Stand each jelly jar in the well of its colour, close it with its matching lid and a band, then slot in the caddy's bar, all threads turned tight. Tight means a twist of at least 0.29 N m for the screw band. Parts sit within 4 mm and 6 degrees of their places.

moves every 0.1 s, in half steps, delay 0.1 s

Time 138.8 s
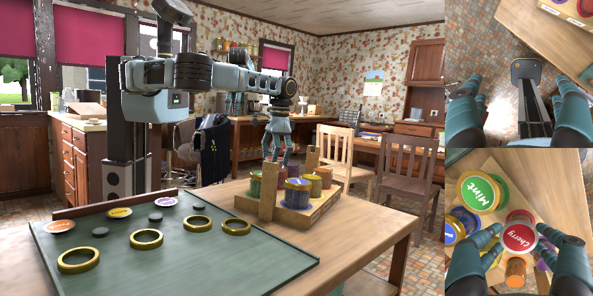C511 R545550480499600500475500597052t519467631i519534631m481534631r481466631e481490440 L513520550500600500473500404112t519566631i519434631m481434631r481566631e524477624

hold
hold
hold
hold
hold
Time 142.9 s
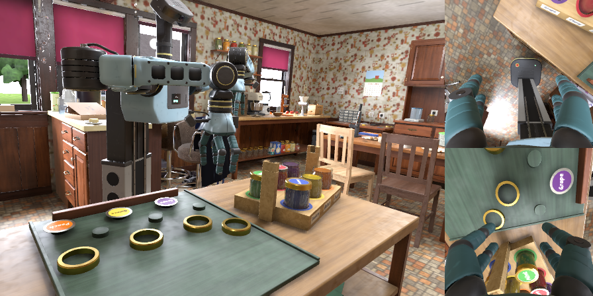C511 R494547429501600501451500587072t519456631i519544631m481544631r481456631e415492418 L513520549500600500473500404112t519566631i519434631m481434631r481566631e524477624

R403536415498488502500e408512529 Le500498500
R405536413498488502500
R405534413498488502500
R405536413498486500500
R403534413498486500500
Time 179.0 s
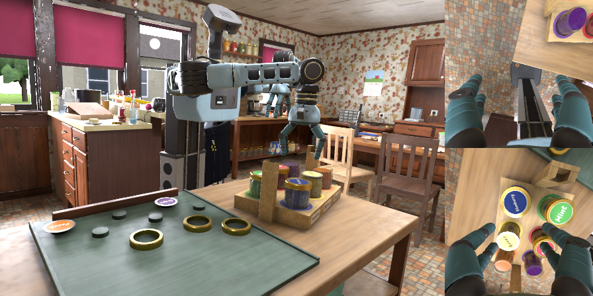C511 R553538450501600500403501524073t519456631i519544631m481544631r481456631e476491457 L558520556500600500442500419112t519566631i519434631m481434631r481566631e594477622

R426492443500392502500
R426496443500392502500
R428496445498392500500
R428498443500392500500
R428498443500390500500
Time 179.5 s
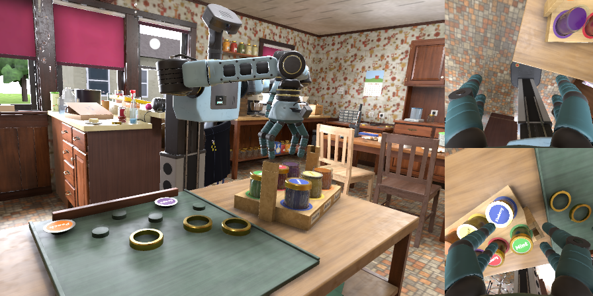C511 R537536438501600500416501446073t519456631i519544631m481544631r481456631e463491455 L558520555500600500442500419112t519566631i519434631m481434631r481566631e594477622

R426498443500390500500
R426498445498390500500
R426500445498392500500
R428504445498392500500e458496505
R430508447500396500500e462496505
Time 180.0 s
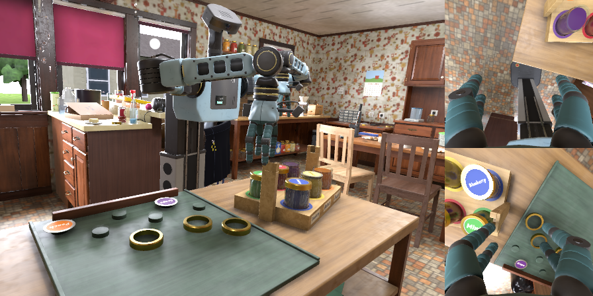C511 R521537425500600500481500402073t519456631i519544631m481544631r481456631e451491455 L558520555500600500442500419112t519566631i519434631m481434631r481566631e594477622

R434512451500402500500
R447524462500422502500
R464540473498444502500
R481570487498470500500
R492598495
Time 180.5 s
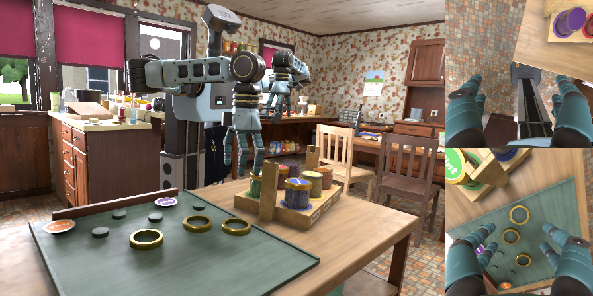C511 R511544417500600500534500406073t519456631i519544631m481544631r481456631e445493456 L558520555500600500442500419112t519566631i519434631m481434631r481566631e594477622

R496618502500496500500
R498622504
R498606504
R500582504
R500548504
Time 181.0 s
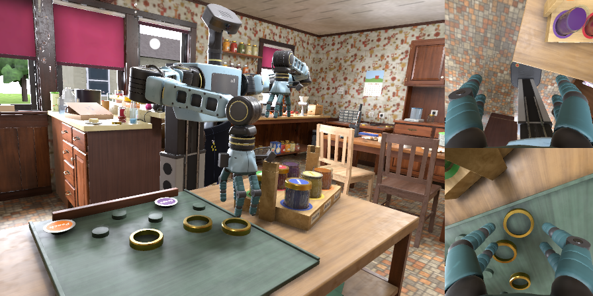C511 R511568416499600501536501407073t519456631i519545631m481544631r481456631e447499456 L558520555500600500442500419112t519566631i519434631m481434631r481566631e594477622

hold
R498504502
hold
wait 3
R500496504
R502496504
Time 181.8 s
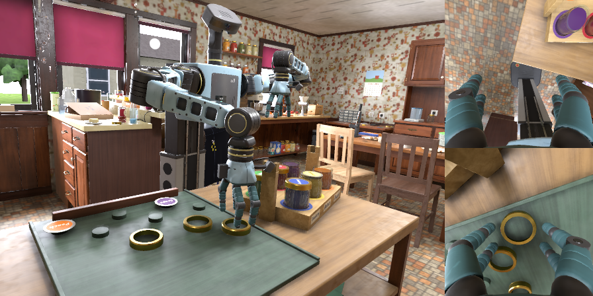C511 R511571417500600501536501407073t519455631i519544631m481544631r481456631e447499456 L558520555500600500442500419112t519566631i519434631m481434631r481566631e594477622

hold
hold
hold
R500508504
R500520504
R500530504
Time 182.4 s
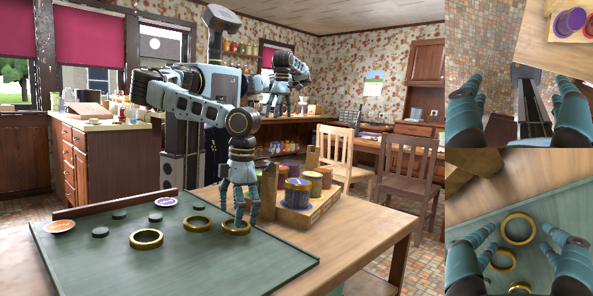C511 R511571417500600501536501407073t519456631i519545631m481544631r481456631e448500456 L558520555500600500442500419112t519566631i519434631m481434631r481566631e594477622

R500532504
R500526504
R500520504
hold
hold
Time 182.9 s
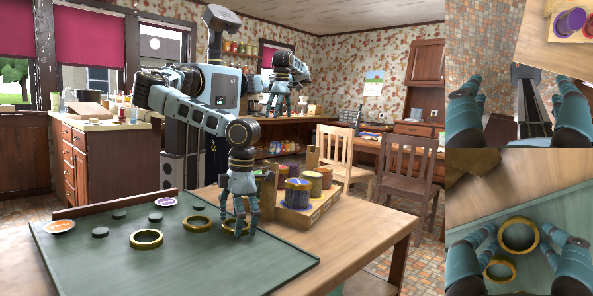C511 R511578417500600501536501407073t519456631i519544631m481544631r481456631e449502456 L558520555500600500442500419112t519566631i519434631m481434631r481566631e594477622

hold
R498498502
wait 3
R500498502498498500500t500511500i500489500m500489500r500511500
Rt500504500i500494500m500494500r500506500
R500498502500496500500t500504500i500497500m500497500r500503500
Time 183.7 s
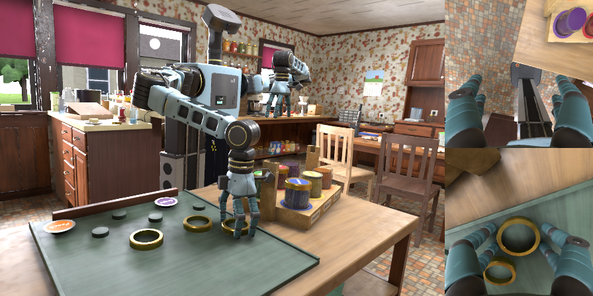C511 R511578417500600500537500407061t519462631i519539631m481539631r481461631e449502456 L558520555500600500442500419112t519566631i519434631m481434631r481566631e594477622

R498498504500494500500t500505500i500495500m500495500r500505500
R498498504500494500500t500505500r500500499
R498494504500494500500t500505500r500500499
R500476502t500504499i500493499m500493499r500508499
R500450502t500511498i500483497m500483497r500519498
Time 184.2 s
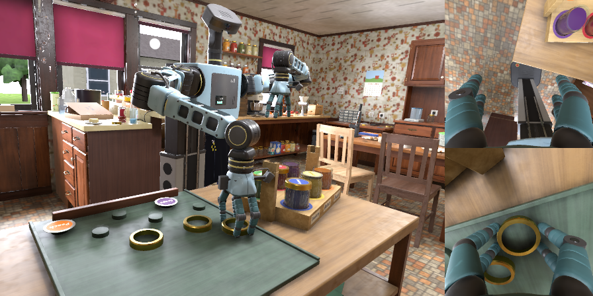C511 R511577417500600500540500408058t519464631i519537631m481537631r481462631e448501456 L558520555500600500442500419112t519566631i519434631m481434631r481566631e594477622

R500416502t500518497i500474494m500474494r500527495
R500388504t500517497m500474494
R500370502r500524495e488460499
R500366504500500500500i500475494
R507378508500496500500
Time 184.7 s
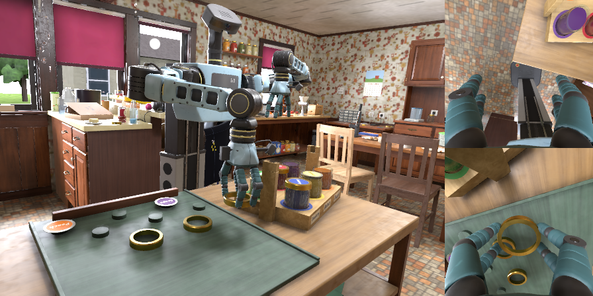C511 R511555417500600500541500409054t519465631i519536631m481536631r481464631e445495456 L558520555500600500442500419112t519566631i519434631m481434631r481566631e594477622

R517396517500492500500
R543418537500482500500
R569438559500472502500
R590460577500462502500
R601476585500456500500
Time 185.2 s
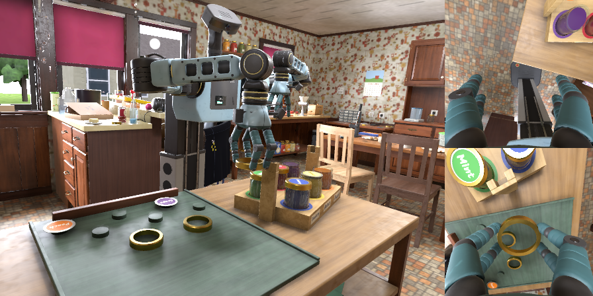C511 R521538425500600500554500416054t519465631i519536631m481536631r481464631e451491455 L558520555500600500442500419112t519566631i519434631m481434631r481566631e594477622

R605488588500454500500
R605494590500454500500
R605500590500454500500
R605504590500454498500
R605514588502456498500
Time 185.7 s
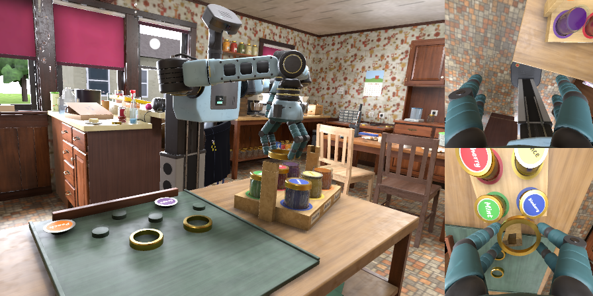C511 R542536442499600499577500436054t519465631i519536631m481536631r481464631e466491455 L558520555500600500442500419112t519566631i519434631m481434631r481566631e594477622

R603524586502456498500
R596542581500458498500e592510529
R588554576500462498500e585514534
R571554561500468498500
R552546546500476498500
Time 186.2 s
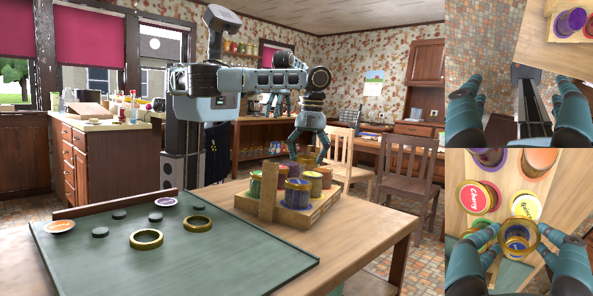C511 R564544459500600500593500463054t519465631i519536631m481536631r481464631e486492460 L559520556500600500442500419112t519566631i519434631m481434631r481566631e594477622

R528528526
R511514513
hold
hold
hold
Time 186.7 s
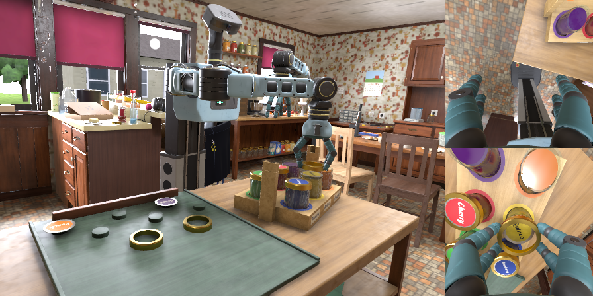C511 R569549463500600500596500471054t519465631i519536631m481536631r481464631e492495464 L558520556500600500442500419112t519566631i519434631m481434631r481566631e594477622

hold
hold
R498498500
R496498500
hold
hold
R498500500
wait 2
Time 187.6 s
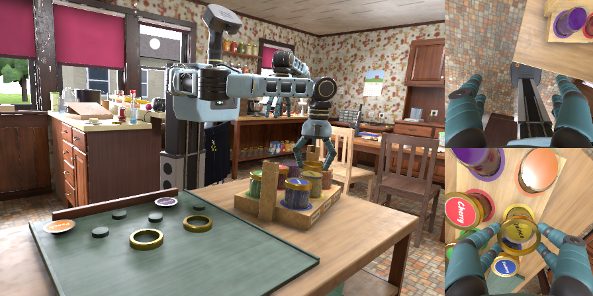C511 R569549463500600500596500471054t519465631i519536631m481536631r481464631e492495463 L559520556500600500442500419112t519566631i519434631m481434631r481566631e594477622

R494504504495500490500
R490508507491498481500
R488512507491498481500
R490512505493500486500
R494512502
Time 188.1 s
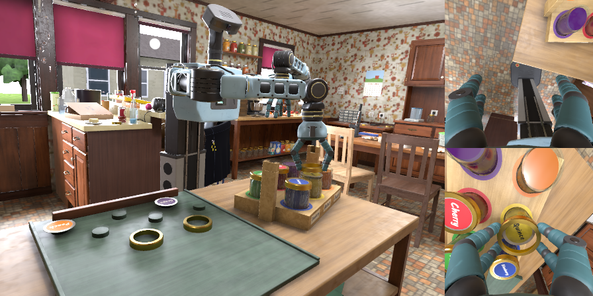C511 R568551464510599495595489471054t519465631i519536631m481536631r481464631e486496461 L558520556500600500442500419112t519566631i519434631m481434631r481566631e594477622

R498512502
R504508500
R508504495
R510502495502500506500t499516497i501475494m501475494r501524494
R506504498507500514500i501475494m501475494r501524494
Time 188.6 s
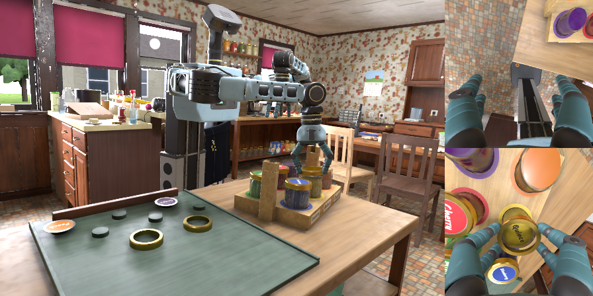C511 R569553463510599494595488471054t519465631i519536631m481536631r481464631e486496461 L559520556500600500442500419112t519566631i519434631m481434631r481566631e594477622

R502506500509500517500i501475494m501475494r501524494
R500508502509500515500i501475494m501475494r501524494
R496510502505500510500i501475494m501475494r501524494
R494508502i501475494m501475494r501524494
R494506504i501475494m501475494r501524494
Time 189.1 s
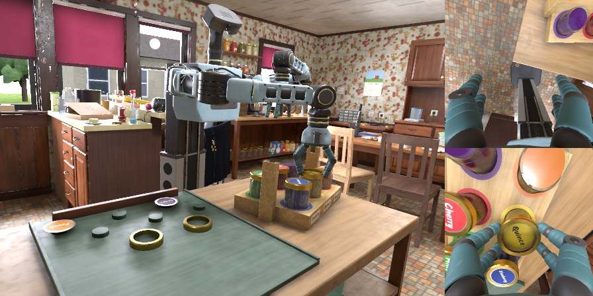C511 R569555463500600500596500471054t519465631i519536631m481536631r481465631e492497464 L559520556500600500442500419112t519566631i519434631m481434631r481566631e594477622

R496502502i501475494m501475494r501524494
Ri501475495m501475495r501524495
Ri501475495m501475495r501524495
Ri501475495m501475495r501524495
R498500502500504500500i501475494m501475494r501524494
R498504502500522500500i501475494m501475494r501524494
R498506502500546500500i501475494m501475494r501524494
